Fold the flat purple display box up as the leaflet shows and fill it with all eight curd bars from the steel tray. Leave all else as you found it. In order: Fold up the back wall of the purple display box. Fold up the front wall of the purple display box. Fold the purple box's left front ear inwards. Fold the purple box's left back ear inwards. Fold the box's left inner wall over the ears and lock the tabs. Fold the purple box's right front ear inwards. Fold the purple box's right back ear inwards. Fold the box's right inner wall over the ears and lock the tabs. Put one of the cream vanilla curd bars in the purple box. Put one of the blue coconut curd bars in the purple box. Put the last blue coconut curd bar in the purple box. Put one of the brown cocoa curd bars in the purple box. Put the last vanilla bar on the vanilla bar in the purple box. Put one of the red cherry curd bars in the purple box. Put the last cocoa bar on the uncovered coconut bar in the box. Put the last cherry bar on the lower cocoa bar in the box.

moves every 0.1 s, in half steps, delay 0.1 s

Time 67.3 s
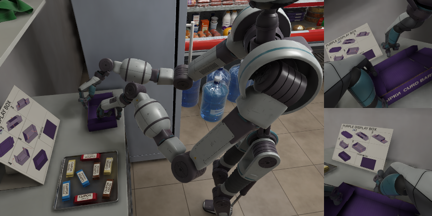C540 R396721516500589455403489478000t550600605i529570654m508543595e532694545 L429724496478597510597520517053t522492654i522391654m509446591e529710403

Ri501500500
Ri502499500
hold
R500508500i502499500 L501508498500500500500e500500491
R500510500i502499500 L501504498502500512500e507506483
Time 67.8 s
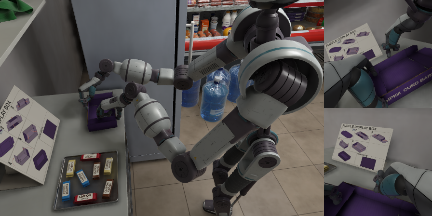C540 R396721516500589455403489478000t551600605i530570655m508543595e532694545 L429724496478597510597520517053t522492654i522391654m509446591e529710402

R500512500 L502500496505498519500
R498512499 L505496498505496524500
R494510498i500501500 L505492498506496522500
R493512497i499500500 L503496499504496515500
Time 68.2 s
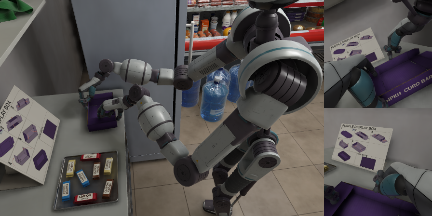C540 R396721516500589455403489479000t551599605i531569655m508543595e532694545 L430724496467594512593531519053t522493654i522393654m509446591e532712399

R494510498i498501500 L499498497502498510500
hold
Ri499502501
Ri501503502 L499502502
